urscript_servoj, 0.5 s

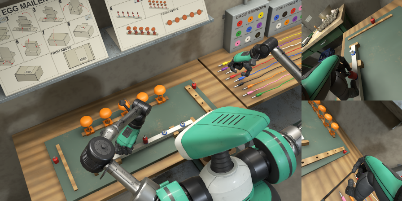R joints 116 84 -71 99 102 -80 -8, 531 -397 183, 1 1 -100, 90 43 1, 10, tips 17 30 106, 18 65 108, 6 44 74, -10 40 66, -21 39 60. L joints 144 31 -125 102 108 -108 165, 500 207 65, 1 0 -100, 31 -95 0, 16, tips 17 -25 106, 17 -68 107, 6 -43 74, -10 -40 66, -21 -39 60. Torso joints 111. Base. Camera -423 447 1306, 65 -27 -71, -46 -88 -9
servoj([2.0329, 1.4732, -1.2350, 1.7279, 1.7731, -1.3914, -0.1433]) # right
rq_move(230) # right
set_thumb([0.017, 0.030, 0.106]) # right
set_index([0.018, 0.065, 0.108]) # right
set_middle([0.006, 0.044, 0.074]) # right
set_ring([-0.010, 0.040, 0.066]) # right
set_little([-0.021, 0.039, 0.060]) # right
servoj([2.5173, 0.5494, -2.1765, 1.7839, 1.8852, -1.8790, 2.8803]) # left
rq_move(214) # left
set_thumb([0.017, -0.025, 0.106]) # left
set_index([0.017, -0.068, 0.107]) # left
set_middle([0.006, -0.043, 0.074]) # left
set_ring([-0.010, -0.040, 0.066]) # left
set_little([-0.021, -0.039, 0.060]) # left
set_torso([0.111])
set_base([0.000, 0.000, 0.0000])

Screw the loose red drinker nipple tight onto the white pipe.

rq_move(229) # right
set_index([0.018, 0.064, 0.108]) # right
set_ring([-0.010, 0.040, 0.065]) # right
servoj([2.5142, 0.5477, -2.1749, 1.7803, 1.8883, -1.8826, 2.8841]) # left
rq_move(233) # left
set_thumb([0.017, -0.030, 0.106]) # left
set_index([0.017, -0.063, 0.107]) # left
set_middle([0.006, -0.044, 0.074]) # left
set_base([0.000, 0.000, 0.0002])
